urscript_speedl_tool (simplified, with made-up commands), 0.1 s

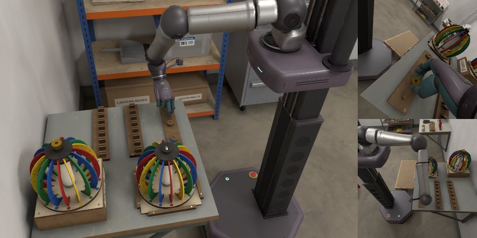R -35 956 1113, 0 100 0, 36 0 -93, 21, tips 15 28 124, 24 65 126, 6 64 125, -10 42 56, -22 42 51. Base. Camera 991, 1 67 74, 100 -1 0

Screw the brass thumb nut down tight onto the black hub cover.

speedl(in_tool([-0.030, 0.065, -0.126, 0.00, 0.02, -0.17]), a=5)
rq_move(238)
set_thumb([-0.001, -0.010, 0.010])
set_index([0.000, 0.000, 0.000])
set_middle([0.001, 0.012, 0.004])
set_ring([0.000, 0.000, 0.000])
set_little([0.000, 0.000, 0.000])
set_base([0.000, 0.000, 0.00])
